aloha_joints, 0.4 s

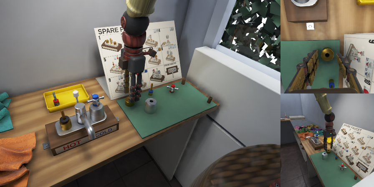R joints -16 29 39 84 0 28 -95, 580 159 926, 1 0 -100, 93 36 1, 51. Torso joints 380. Camera 57 256 1350, 76 -20 -62, -19 -98 9
[-0.279, 0.510, 0.680, 1.459, 0.002, 0.481, -1.660, 0.39, 0.380]

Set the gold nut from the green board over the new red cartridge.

[-0.279, 0.551, 0.690, 1.436, 0.001, 0.453, -1.659, 0.39, 0.380]
